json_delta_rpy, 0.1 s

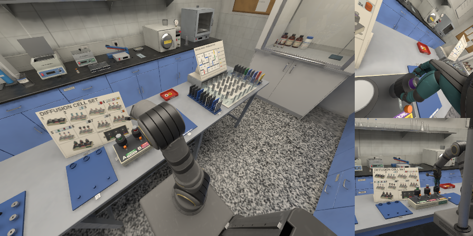R 500 -55 128, -1 1 -100, 67 -74 -1, 47, tips 13 6 104, 17 66 105, 3 66 105. Base. Camera 1 110 697, 54 -42 -73, -61 -79 0

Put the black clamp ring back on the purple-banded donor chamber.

{"arm": {"position": {"x": -0.7, "y": -0.1, "z": 0.1}, "rotation": {"roll": 0.2, "pitch": 0.2, "yaw": -11.4}, "grip": 0.39}}
